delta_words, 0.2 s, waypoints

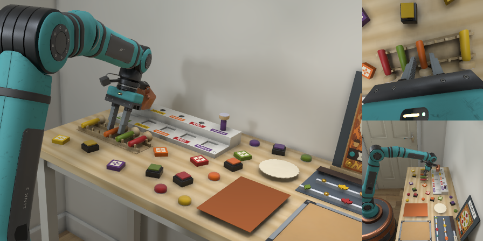R -171 551 1291, -22 93 -29, -80 0 60, 34. Base. Camera 1380, 2 37 93, 100 -5 0

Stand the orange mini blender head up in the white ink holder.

R right 0 close 24 B500500500
